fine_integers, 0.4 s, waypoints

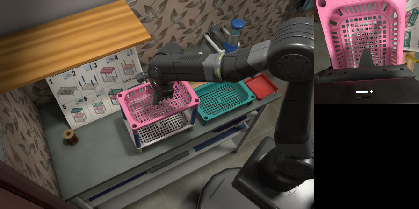R 560 137 217, 9 22 -97, 92 -40 -1, 0. Camera 189 515 1000, 38 -40 -83, -74 -67 -2
55971,13654,21744,-25007,-16365,-2922,0

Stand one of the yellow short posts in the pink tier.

56015,12499,27092,-25228,-15899,-3308,4074
